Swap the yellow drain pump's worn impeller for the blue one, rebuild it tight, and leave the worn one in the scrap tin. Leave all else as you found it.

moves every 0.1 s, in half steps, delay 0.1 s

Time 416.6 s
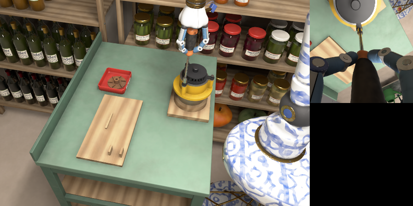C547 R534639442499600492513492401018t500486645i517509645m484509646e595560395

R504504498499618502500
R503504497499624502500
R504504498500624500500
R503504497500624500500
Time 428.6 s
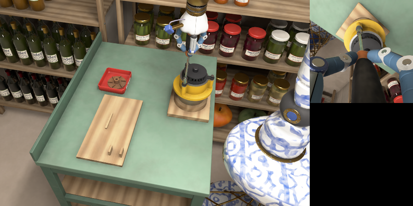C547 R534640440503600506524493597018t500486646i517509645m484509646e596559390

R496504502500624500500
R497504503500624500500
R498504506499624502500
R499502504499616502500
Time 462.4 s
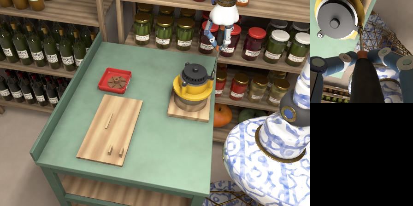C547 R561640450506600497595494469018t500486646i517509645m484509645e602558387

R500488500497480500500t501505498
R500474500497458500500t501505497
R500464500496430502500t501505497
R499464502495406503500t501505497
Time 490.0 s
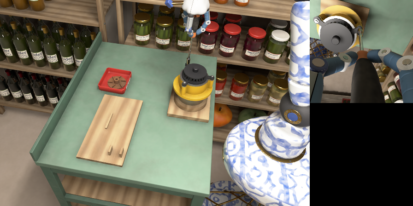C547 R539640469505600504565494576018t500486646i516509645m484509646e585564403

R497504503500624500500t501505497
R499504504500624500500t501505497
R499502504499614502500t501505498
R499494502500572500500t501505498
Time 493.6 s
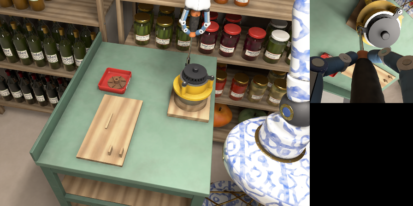C547 R540640470498600494483494402018t500486646i516509645m484509646e592564410

R503504500500546500500t501505498
R502504501500546500500t501505498
R500502500500546500500t501505498
R500502500500546500500t501505498
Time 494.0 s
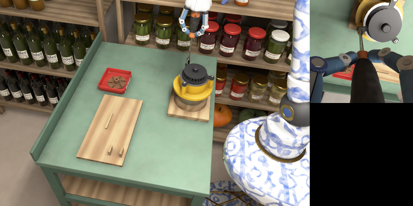C547 R540640470496600495452494413018t500486645i516509645m484509646e592564409

R501502498500546500500t501506498
R501502498500548500500t501506498
R501502498500548500500t501505497
R501504498500546500500t501505497
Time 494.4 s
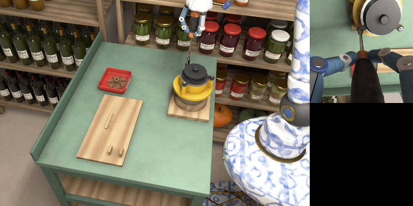C547 R541640470494600497425494434018t500486646i516509645m484509646e592563407

R500502500500546500500t501505497
R500502500500546500500t501505498
R501502498500546500500t501505498
R501502498500546500500t501505498
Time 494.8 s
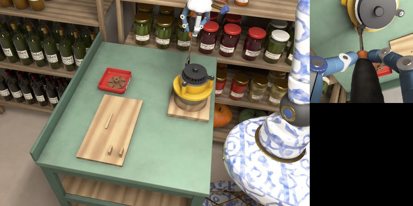C547 R541640470494600500407494463018t500486645i516509645m484509646e592563405

R501502498500548500500t501506498
R500502500500548500500t501506498
R498502499500546500500t501506498
R498502499500546500500t501505497m527492484
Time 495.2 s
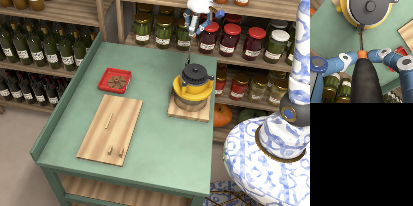C547 R541640470494600502400494496018t500486646i516509645m484509646e592562404

R500502497500546500500t501505497
R501502498500546500500t501505497
R500502500500546500500t501505498
R498502499500546500500t501506498
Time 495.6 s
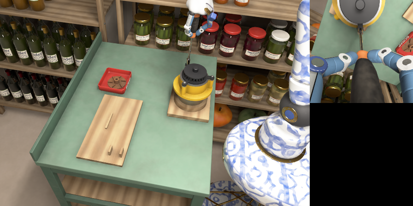C547 R541640469495600504405494530018t500486645i516509645m484509646e591562402

R498502499500546500500t501506498
R498502499500546500500t501506498
R498502499500548500500t501505497
R498502499500548500500t501505497
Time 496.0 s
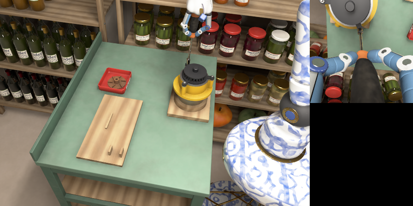C547 R541640469496600505420494560018t500486646i516509645m484509646e591562402

R498502499500546500500t501505497
R500502500500546500500t501505498
R500502500500546500500t501506498
R497502500500546500500t501506498
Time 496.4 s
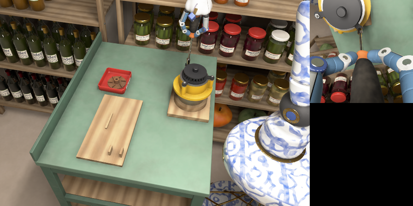C547 R541640469498600506445494583018t500486645i516509645m484509646e590562401

R497502500500546500500t501506498
R497502500500546500500t501505497
R500502500500546500500t501505497
R500500500500546500500t501506497
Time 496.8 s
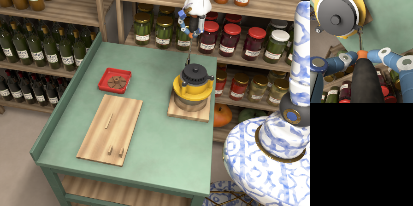C547 R540640469501600507476494597018t500486646i516509645m484509646e588562401

R498500499500546500500t501506498
R498500499500546500500t501506498e501502506
R497500500502546501500t501506498
R499500502502546501500t501506497
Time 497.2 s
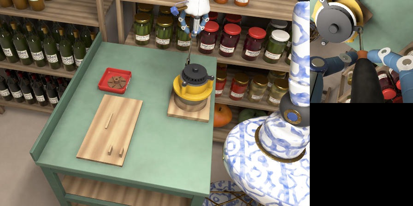C547 R540640469503600506510494599018t500486646i516509645m484509646e588563402

R499500502500546500500t501505497
R499500502500546500500t501505497
R499500502500546500500t501505498
R498498499500546500500t501506498
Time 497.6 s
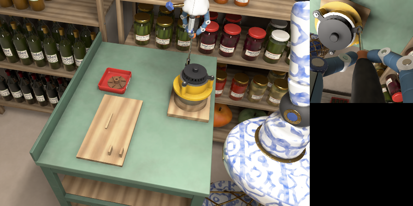C547 R540640469505600505543493590018t500486645i516509645m484509646e586563403

R500500500500546500500t501506498
R499500502500546500500t501506497
R499500502499546502500t501505497i473496486
R499500502500544500500t501505497
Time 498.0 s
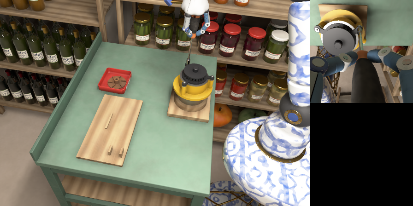C547 R540640469506600503570493571018t500486646i517508645m484510646e584564403

R500500500502528501500t501505498
Rt501506498
R500498500500502500500t501506498
Rt501506497
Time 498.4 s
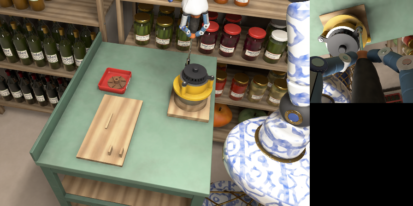C547 R540640469506600503581493558018t500486646i517508645m484510646e584564403

R500500500t501506497
Rt501506497
Rt501505497m526490484
Rt501505497
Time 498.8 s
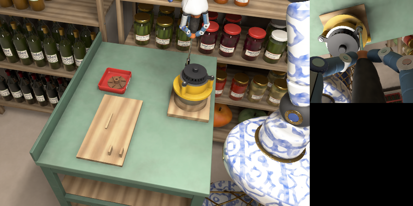C547 R539640469506600503581493558019t500486645i517508645m484510646e584564403

Rt501506497
R500500500500504500500t501506497
R499500502499514502500t501506497
R499500502499520502500t501506497
R500500500500522500500t501506497
R500500500500518500500t501506497m525489484
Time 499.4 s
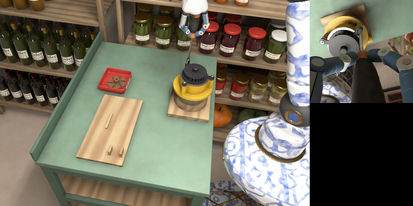C547 R539640469506600502586494550019t500486645i517508645m485511646e584564404

Rt501506497
Rt501506497i472498485
Rt501506497
Rt501506497
R500498500500486500500t501506497m524488484
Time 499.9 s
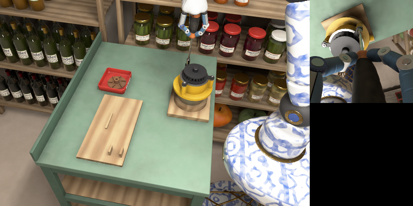C547 R539640469506600501589494545018t500486645i517507645m485511645e583564404

R501498498500458500500t501507497
R501484498500432500500t501507497
R501462498498412499500t501507497i473497486
R504452495497400497500t501507497i473495485
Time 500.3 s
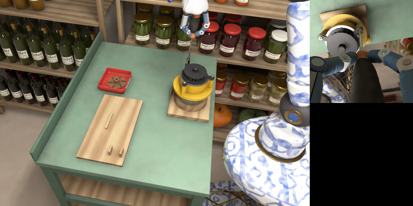C547 R539638469505600503568494574018t500486645i515510645m483508645e585563403

R509462492494392498500t501507497i473493484m527492484
R516476487493388497500t501506497i473492484
R524490480493388497500t501506497i474492485m528493484
R529498474493388499500t501506497
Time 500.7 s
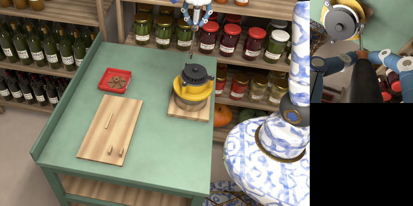C547 R542631467504600503495498600018t500486645i515510645m482507646e590562401

R530500473492386501500t501507497i475493486
R530502473494388501500t501507497
R530502476494388501500t501507497i475492486m528494484
R531500474494386501500t501506497
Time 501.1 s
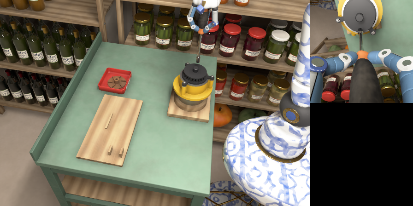C547 R548632461502600501424501564018t500486645i515510645m482507646e596560395

R531500474495386503500t501506497m529494484
R530502473496386505500t501506497i475492486
R530500473497388503500t501506497
R530500476497388503500t501506497i476492486m529494484
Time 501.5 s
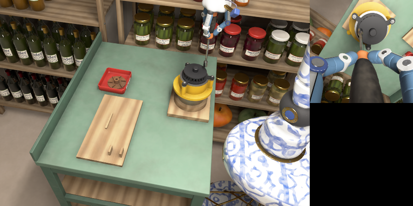C547 R554632455499600498401499487018t500486645i516510645m483508646e601558389

R530500476499386504500t501507497
R530500476498388506500t501507497
R529500474499394504500t501507497
R522502479501410506500t501507497
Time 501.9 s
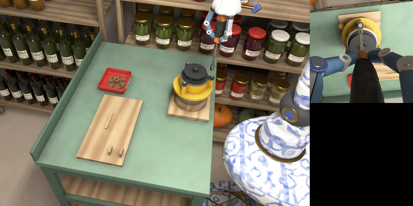C547 R561632450497600495441495419018t500486645i516509645m483509646e605558384

R517500485499436504500t501507497m528493484
R509500492499462502500t501507497
R504500498t501507497
Rt501507497
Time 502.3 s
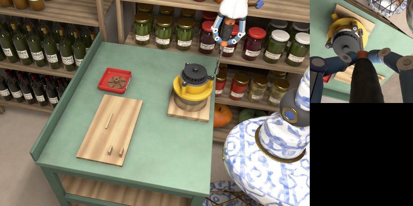C547 R564633447497600494479494402018t500486646i516509645m483509646e607558382

Rt501507497
Rt501507497
R495506506500506500500t501507497
R486522520502520501500t501507497
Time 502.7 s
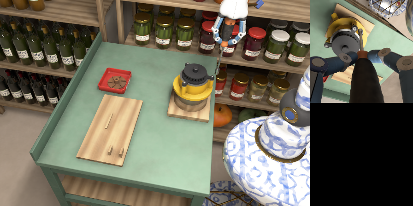C547 R564633448497600494477494403018t500486646i516509645m483509646e606558382

R487528523503530500500t501507497
R493524512500534500500t501507497
R499518502500534500500t501507497
R502516501500532500500t501507497
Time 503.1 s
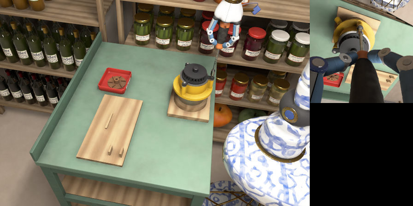C547 R562639451496600496455494411018t500486646i516509645m483509646e604558385

R503512500500536500500t501507497
R501506498500542500500t501507497
R501506498500544500500t501506497
R500506500500546500500t501506497
